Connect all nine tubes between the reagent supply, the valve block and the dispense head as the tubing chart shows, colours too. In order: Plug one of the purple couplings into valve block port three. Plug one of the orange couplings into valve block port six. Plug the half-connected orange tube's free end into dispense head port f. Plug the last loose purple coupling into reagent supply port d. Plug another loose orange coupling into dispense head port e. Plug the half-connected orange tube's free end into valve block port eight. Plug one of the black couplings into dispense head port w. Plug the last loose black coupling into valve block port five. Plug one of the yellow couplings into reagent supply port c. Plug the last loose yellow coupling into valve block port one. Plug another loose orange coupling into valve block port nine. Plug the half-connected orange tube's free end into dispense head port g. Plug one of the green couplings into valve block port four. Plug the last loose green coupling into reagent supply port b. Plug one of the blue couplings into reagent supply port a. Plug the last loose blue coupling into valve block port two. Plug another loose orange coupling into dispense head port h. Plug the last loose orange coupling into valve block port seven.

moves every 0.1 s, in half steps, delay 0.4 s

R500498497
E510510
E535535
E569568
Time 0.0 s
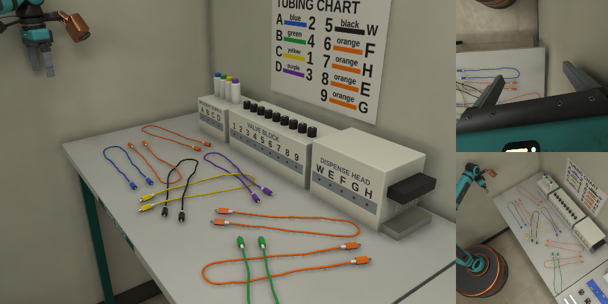C525 R357571553500600500432500573110

E599597
E615612
E611608
E587585
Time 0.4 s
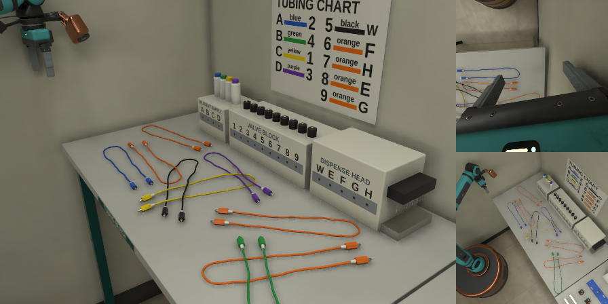C525 R357571553500600500432500573110

E553551
hold
hold
hold
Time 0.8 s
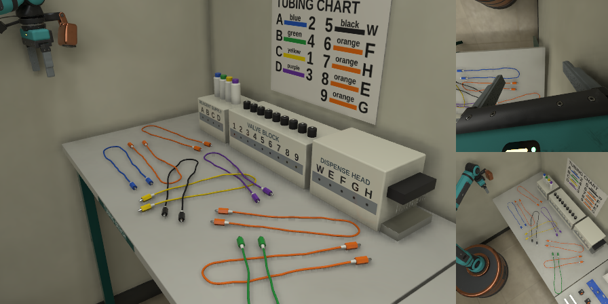C525 R357571553500600500432500573110

hold
hold
hold
R512494484503500497500
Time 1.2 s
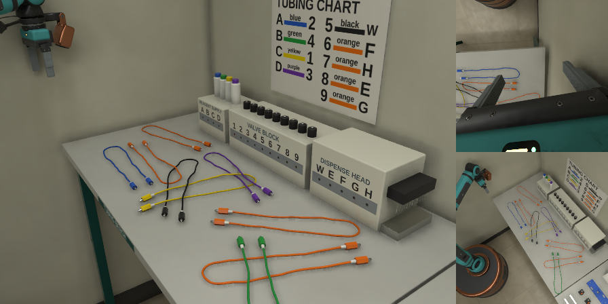C525 R357571553500600500432500573110

R530492468507502493500
R557488441512502487500
R579484421516504482500
R599480404520504478500
R610478395522506476500
R616478389523506475500
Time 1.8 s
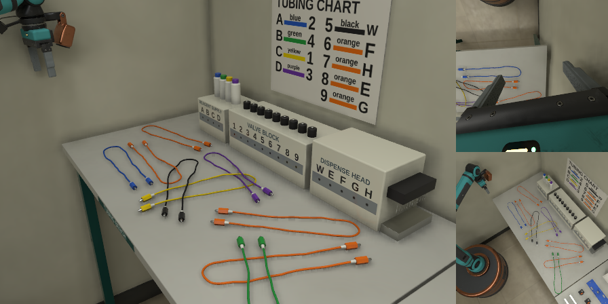C525 R360570550502600502432500573110

R618480388522506472500
R618480386522506472500
R616478386522506471500
R616478386522506471500
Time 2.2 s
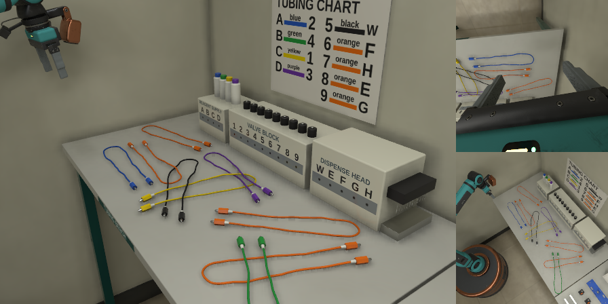C525 R376568535514598513434499575110

R616480386522506471500
R617478386520506470500
R618480387520508470500
R617478386519508469500
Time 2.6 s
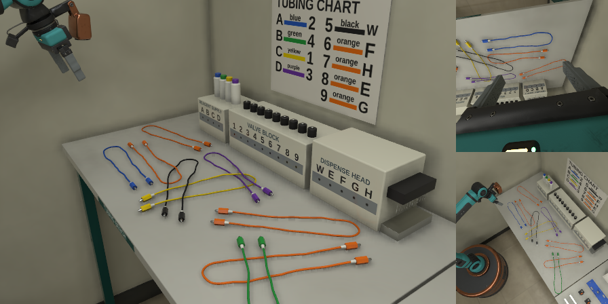C525 R396564517528593525436499577110

R616480385521508470500
R616478385520506470500
R616480387520506470500
R611480391519506472500
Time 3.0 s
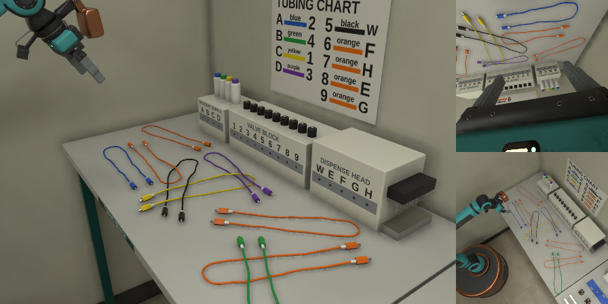C525 R413562500541585533438499579110

R603482397517508473500
R583484417514506478500
R560488437510506483500
R535492464
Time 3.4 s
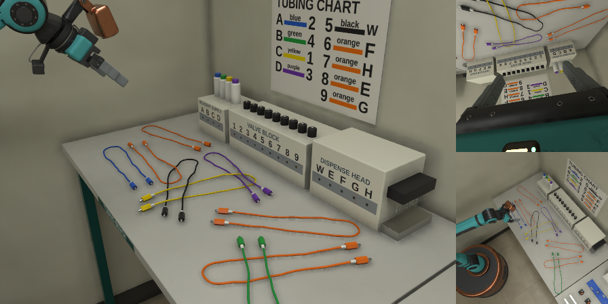C525 R435558480556571542441499581110

hold
R505496493
hold
hold
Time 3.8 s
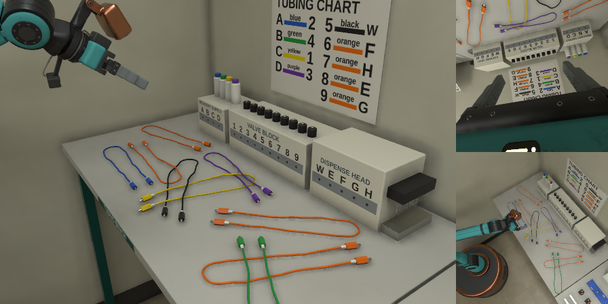C525 R447556467565561546443499582110

R498498499501500498500
hold
hold
hold
R509508501499510502460
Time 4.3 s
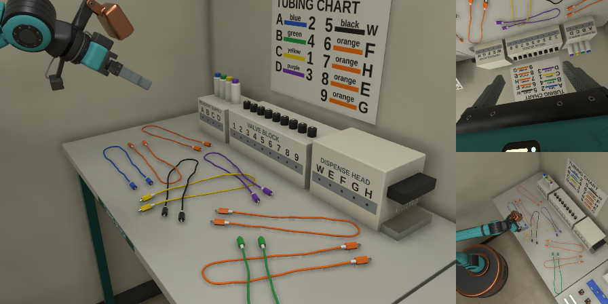C525 R450556465567559545444500583110

R522518503498524503460
R541536503497540505460
R556546504496554507460
R566554503495564509465
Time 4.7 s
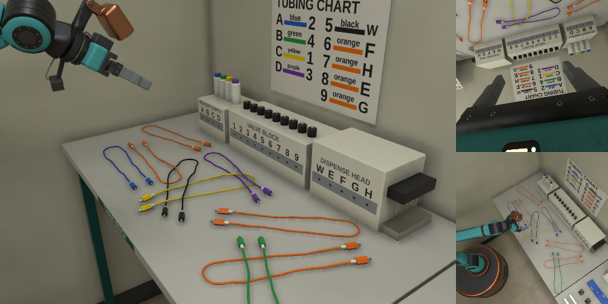C525 R450556465567559546444500583110

R572556505496568509500
R574558505498572508500
R581564505498578508500
R588570504501586510500
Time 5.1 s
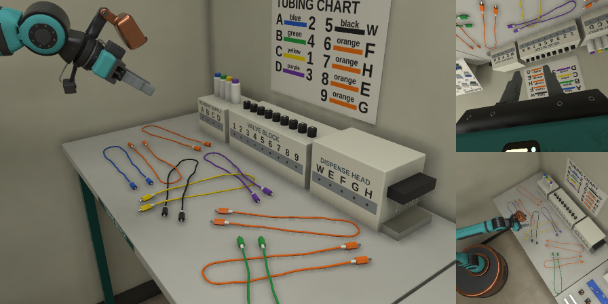C525 R456561466572562531461499592041

R592576504502590512500
R593578503503592512500
R592578503503594512500
R591580502504594511500
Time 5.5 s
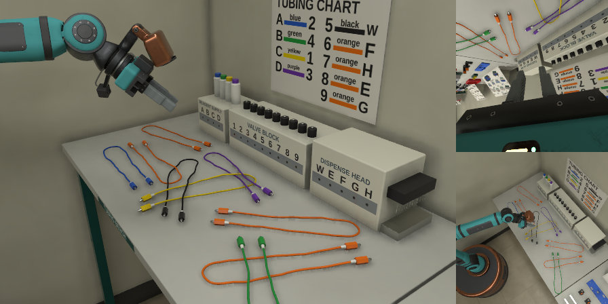C525 R470573467574567496506499600027

R590580504506594510500
R589582505507590510500
R585592506508582509500
R581602507508568506500
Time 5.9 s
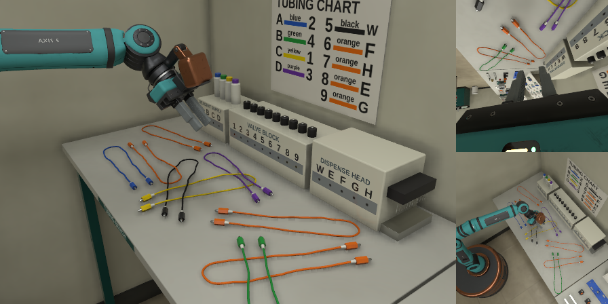C525 R486586467558573463555499583027

R571610505505548503500
R557608505502528501500
R542590503
R528568504
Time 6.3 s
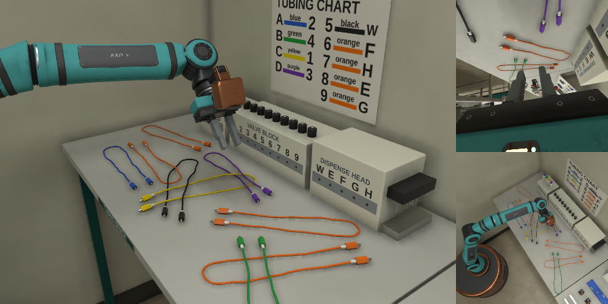C525 R500599468533577445586499551027

R515538501
hold
hold
R497498501
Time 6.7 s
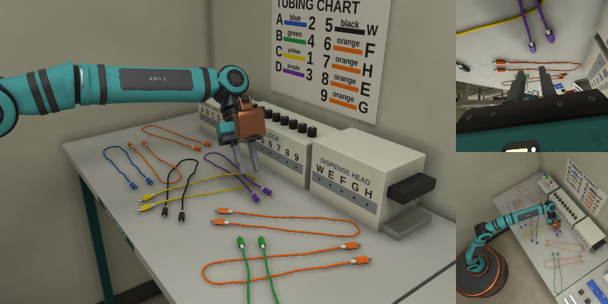C525 R511619469520578441595500531027

hold
hold
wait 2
R496494501
R496492501
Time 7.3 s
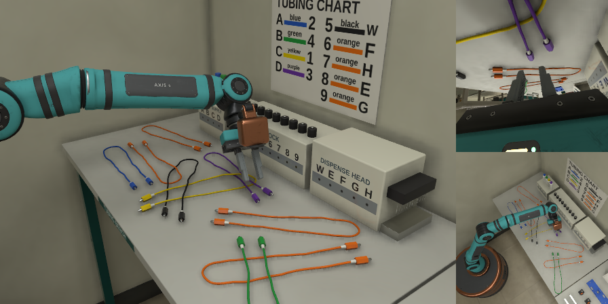C525 R513622469520578441595500531027

hold
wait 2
R499510496502500501500
R501524490503500503500
R503540484505500504500
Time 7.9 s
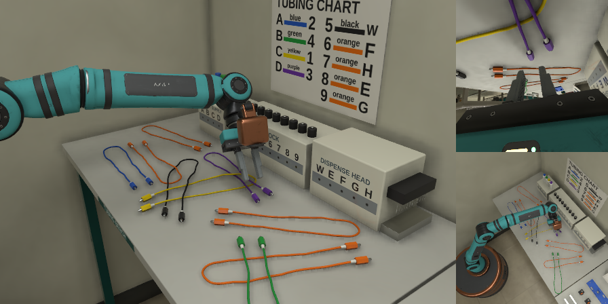C525 R512622470520578441595500531027

R504550482508500503500
R502548486506500502500
R501538492
R499524497
R498510499500500500473
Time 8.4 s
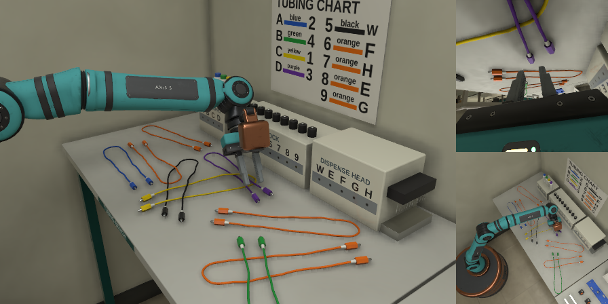C525 R513625468519580442595500531027

hold
hold
hold
R497494501
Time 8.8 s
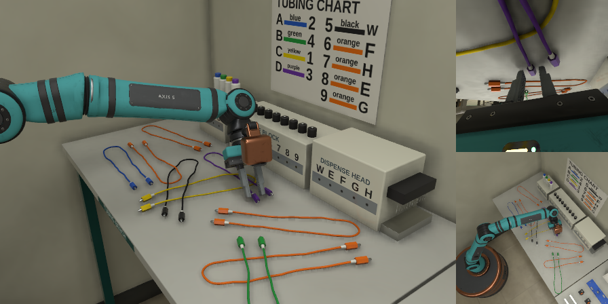C525 R514633467518581444595501531027

R497478501
R497454501
R497424501500496500500
R494400506500490500500
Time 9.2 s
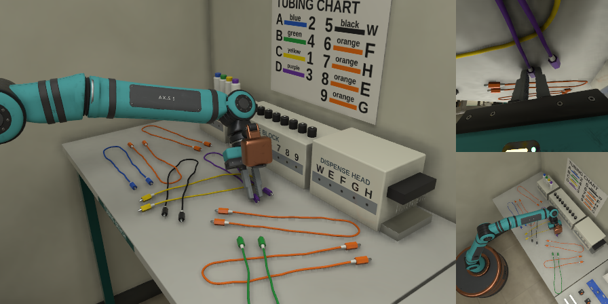C525 R514633467518581444595501531013

R490394522501470498500
R483400543499446497500
R475418563497422497500
R468440578497406496500
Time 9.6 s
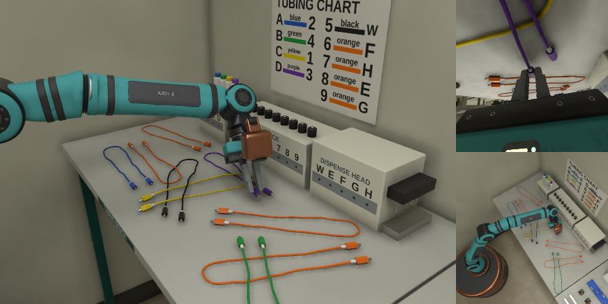C525 R514628467518581444595501532013

R462460587498396496500
R458474591500390494500
R455484596500388494500
R453490596501390495500
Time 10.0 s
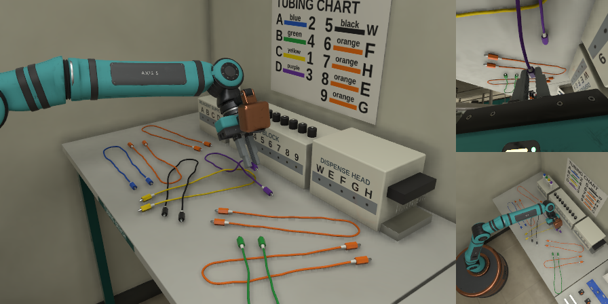C525 R512612472532581450584501555013

R453496597502394495500
R454502597503398495500
R455512603504404496500
R462522609504410496500
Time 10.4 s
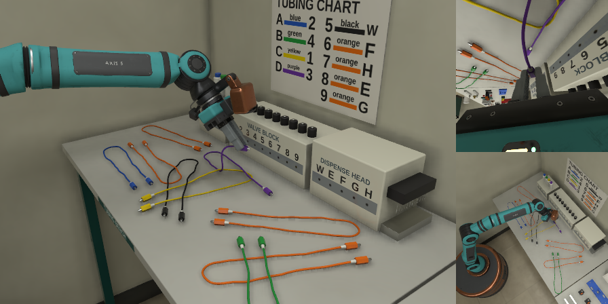C525 R506607487556579476537501593013

R481544606505426497500
R505562595505446498500
R523568573503468499500
R529560549
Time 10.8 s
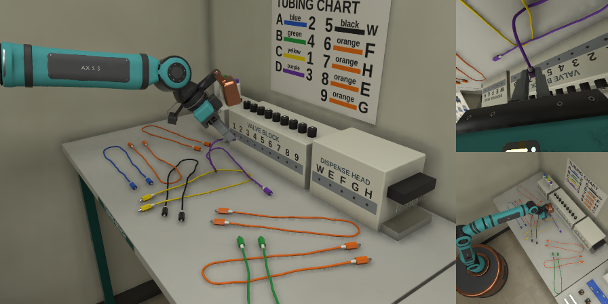C525 R499607501562578508486501599013

R521538527
R510518511
hold
hold
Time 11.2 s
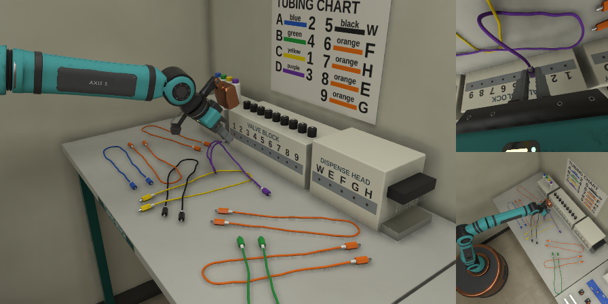C525 R498616520554577534447500585013

hold
hold
hold
hold
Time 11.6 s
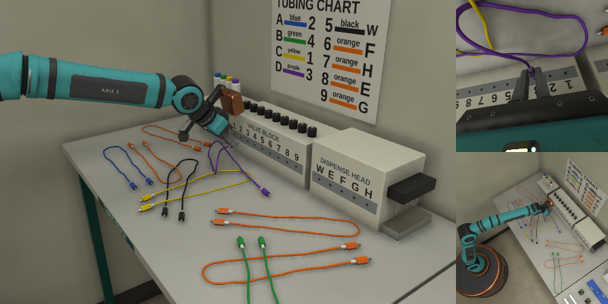C525 R501621523553577536445500583013

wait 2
R511498509
R524500518499500502500
R532500524
R531500523
R526496519
R522496517
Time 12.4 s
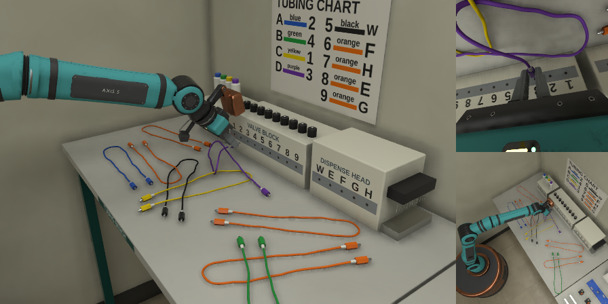C525 R502621524553577536445500583013

R519494515
R519496515
hold
hold
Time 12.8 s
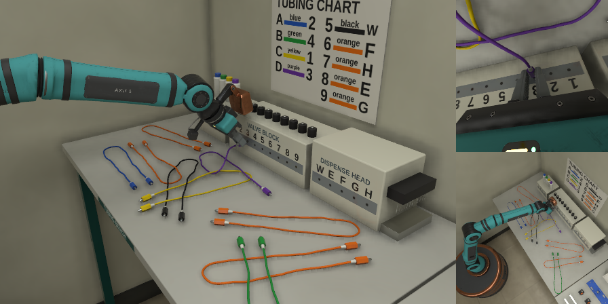C525 R507622527552578535445500583014

R502498504
R496498499
R494498498
hold
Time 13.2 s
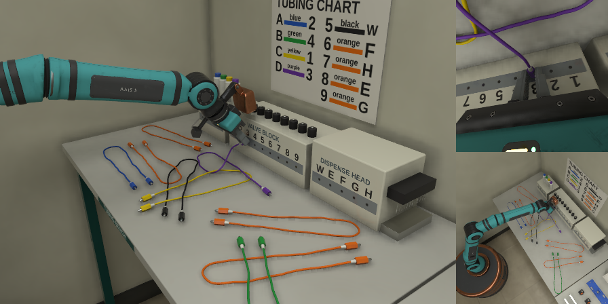C525 R509621528551579534445500583013

hold
hold
R496496499500500500514
hold
